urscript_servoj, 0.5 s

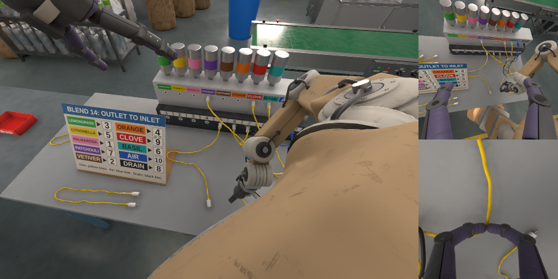R joints 45 57 -110 126 -39 -58 53, 157 -306 35, 14 -2 -99, 12 99 0, 0, tips 0 -11 131, 0 5 131. L joints 138 -10 -105 70 -35 42 -120, 365 -166 554, 11 -57 -82, -82 -51 25, 126, tips 0 75 146, 0 -74 147. Torso joints 661. Base. Head -45 52. Camera 68 -57 703, 43 -43 -79, -71 -71 0
servoj([0.7833, 0.9926, -1.9255, 2.1974, -0.6868, -1.0208, 0.9266]) # right
rq_move(255) # right
set_thumb([0.000, -0.011, 0.131]) # right
set_index([0.000, 0.005, 0.131]) # right
servoj([2.4133, -0.1809, -1.8324, 1.2242, -0.6191, 0.7321, -2.0920]) # left
rq_move(0) # left
set_thumb([0.000, 0.075, 0.146]) # left
set_index([0.000, -0.074, 0.147]) # left
set_torso([0.661])
set_base([0.000, 0.000, 0.0000])
set_head([-0.7850, 0.9091])

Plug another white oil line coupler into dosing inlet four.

servoj([1.0570, 1.0975, -1.8275, 2.3273, -1.1355, -0.7202, 1.1732]) # right
set_thumb([0.000, -0.004, 0.127]) # right
set_index([0.000, -0.003, 0.126]) # right
